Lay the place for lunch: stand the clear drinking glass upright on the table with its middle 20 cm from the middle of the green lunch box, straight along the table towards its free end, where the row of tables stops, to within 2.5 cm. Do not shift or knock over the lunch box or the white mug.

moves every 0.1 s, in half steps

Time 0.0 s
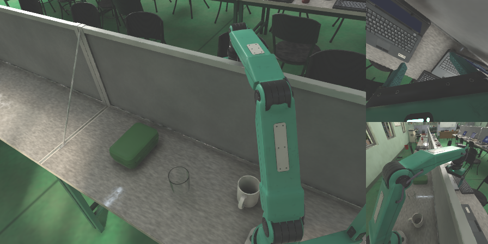C544 R535665461500600500402500478110

hold
R507486503
R516466506
R531436510504500499500
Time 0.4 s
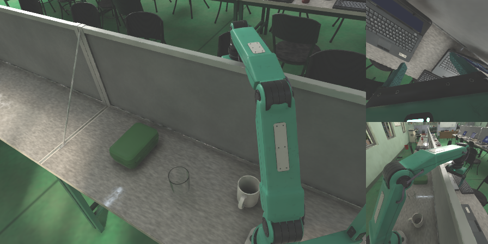C544 R537662462500600500402500478110

R545408515508500501500
R553384512513500501500
R555372508517500500500
R549368497522500499500
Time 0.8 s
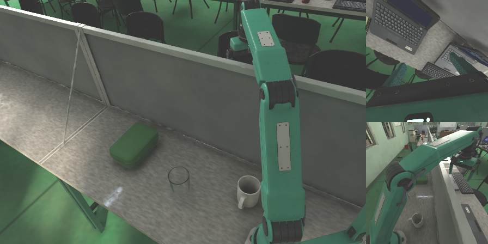C544 R544647463500600506402501478110

R542366487524500500500
R533364474526500499500
R522366462526500499500
R508370445524500500500
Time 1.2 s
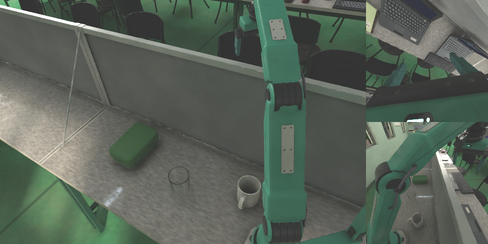C544 R550625460500598520402504479110

R490378431520500501500
R469394419514500502500
R448412407505500504500
R430438398498500504500
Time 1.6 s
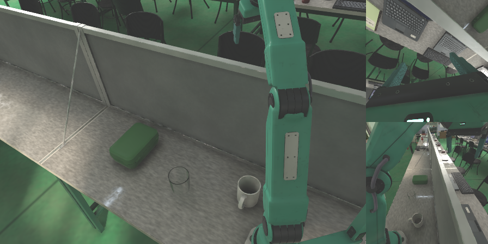C544 R545605446499596529402505479110

R416458393492500506500
R406480392486498505500
R399498392482498506500
R397520396481498504500
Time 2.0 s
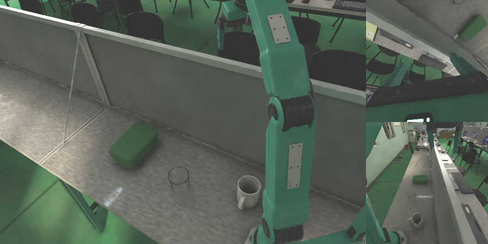C544 R532602431496597523402501478110

R395538400482500503500
R398558408484500502500
R403576419487500502500
R410592432488500501500
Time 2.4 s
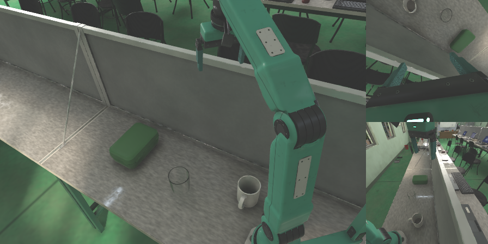C544 R517610416495599514402498478110

R417606441
R425618450494500502500
R431624458496500501500
R439628465496500501500
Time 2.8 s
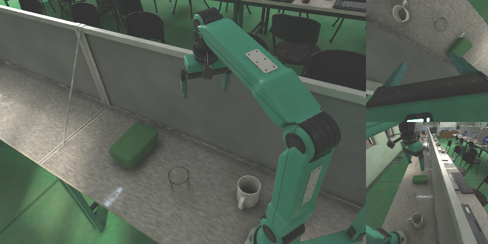C544 R503630407494599510402496478110

R442630470494500499500
R444632473494500499500
R445634475493500497500
R449634477493500497500
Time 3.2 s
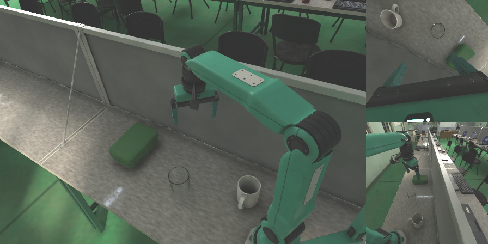C544 R494652403495600507402496478110

R451634479493500497500
R451634479495500496500
R451634479494500495500
R451634479494498495500
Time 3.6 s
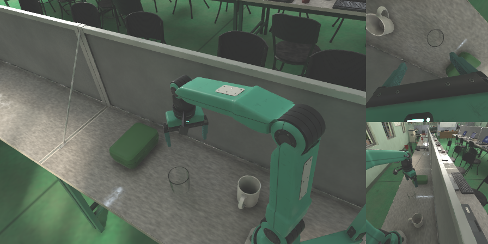C544 R486673400497600503402498479110

R453634479495498496500
R457634481495500496500
R463634482
R471620486
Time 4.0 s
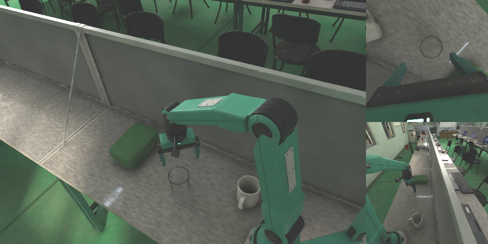C544 R479695397500600500402500478110

R480602489499500498500
R488570494
R493540497
R497516500
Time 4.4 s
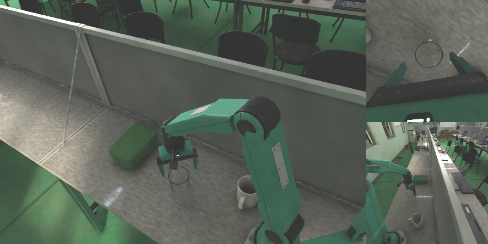C544 R477706396500600500402500478110

hold
hold
R500502500
R496520498
R491544494
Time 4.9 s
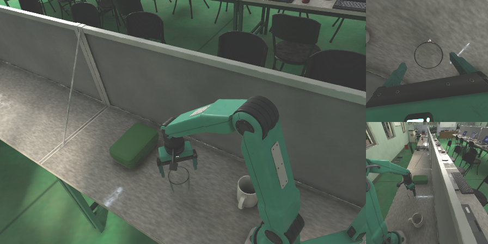C544 R477708395500600500402500478110

R491572494
R495588496
R497586500
R500572500
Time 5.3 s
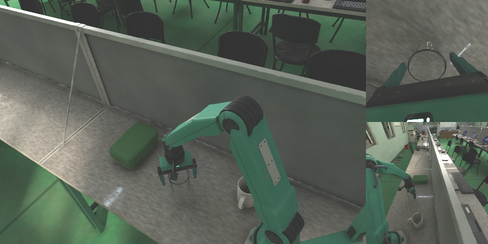C544 R476720395500600500402500478110

R500546500
R500524500
hold
R500502500500500500460
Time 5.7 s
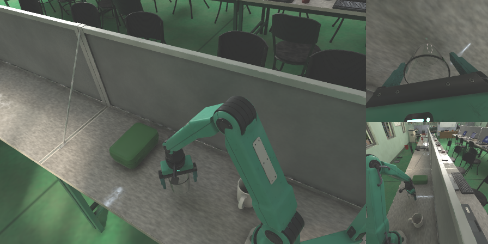C544 R476726395500600500402500478110

R500500500500500500460
R500500500500500500460
R500500500500500500460
R500500500500500500490
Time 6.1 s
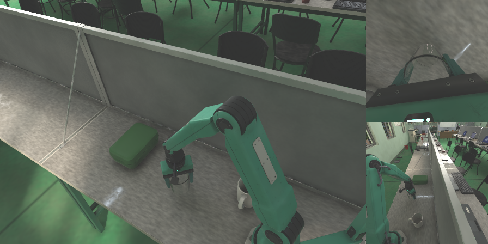C544 R476726395500600500402500478078

R500500500500500500490
R500500500500500500490
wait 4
R500482500
R500462500
R498444501
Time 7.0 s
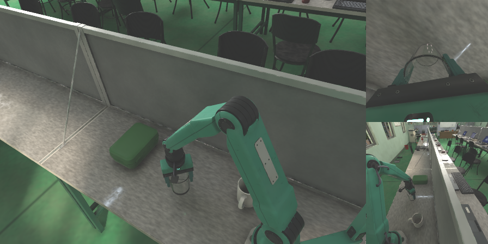C544 R476723395500600500402500478077

R498440501
R500452500
hold
hold
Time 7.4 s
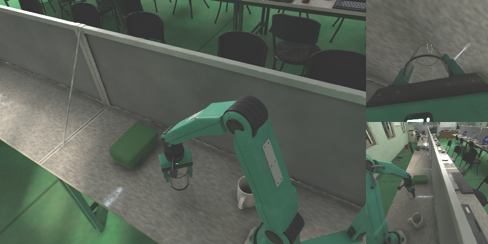C544 R476716395500600500402500478077

hold
hold
R492498520
R486496542
R476494573
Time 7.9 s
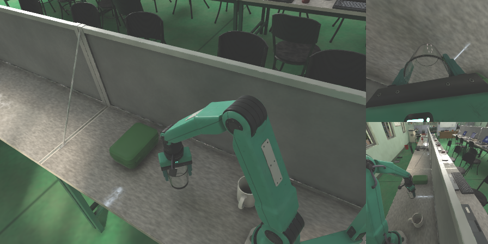C544 R475715396500600500402500478077

R471494597
R465506613
R463522614
R472542591
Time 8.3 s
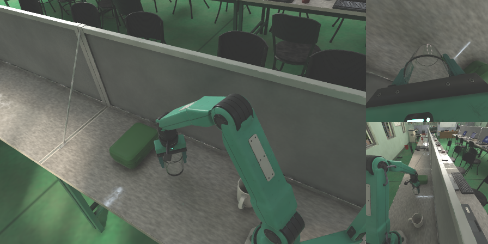C544 R471715411500600500402500478077

R481556563
R490554531
R496540515
R499522506
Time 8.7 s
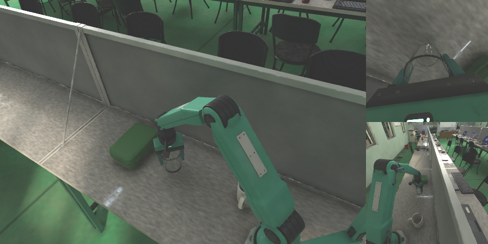C544 R467724421500600500402500478077

hold
R500502500
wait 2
R500502500500500500532
hold
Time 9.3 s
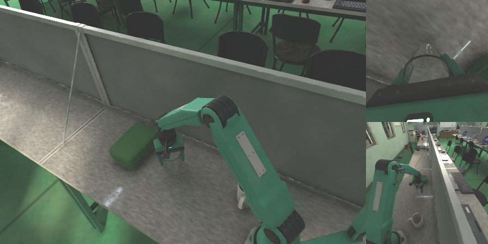C544 R467726422500600500402500478077

hold
hold
hold
hold
R500490500
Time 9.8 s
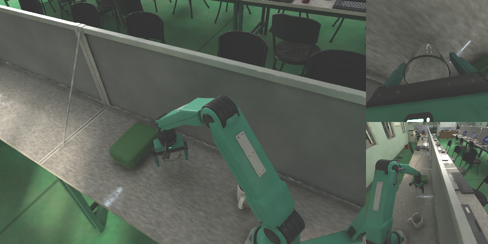C544 R467726422500600500402500478109

R500472500
R500446500
R500420500
R500402500
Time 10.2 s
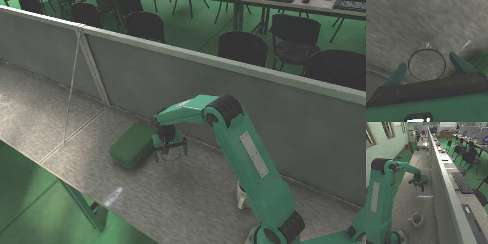C544 R467717422500600500402500478109

R499394498
R499400498
R500414500
R500438500
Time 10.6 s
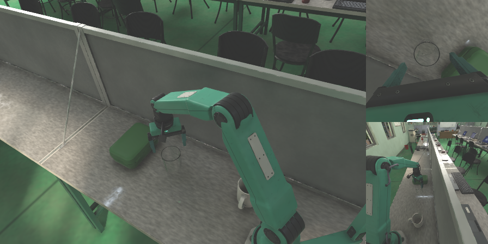C544 R467701422500600500402500478109

R500464500
hold
hold
hold
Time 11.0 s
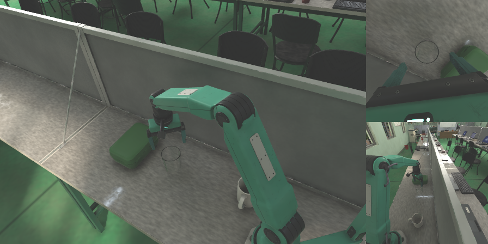C544 R467698422500600500402500478109

hold
hold
hold
hold
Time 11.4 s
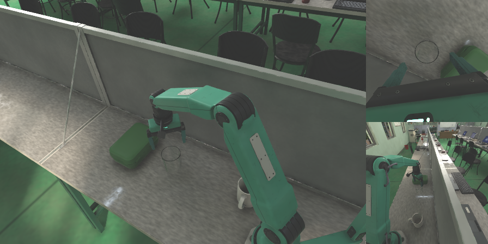C544 R467698422500600500402500478109

hold
hold
hold
hold
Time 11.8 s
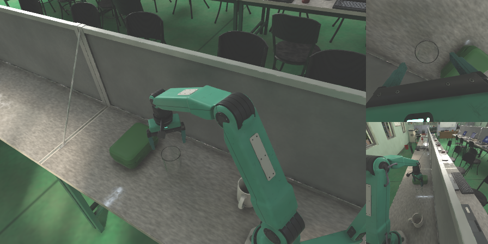C544 R467698422500600500402500478109

done
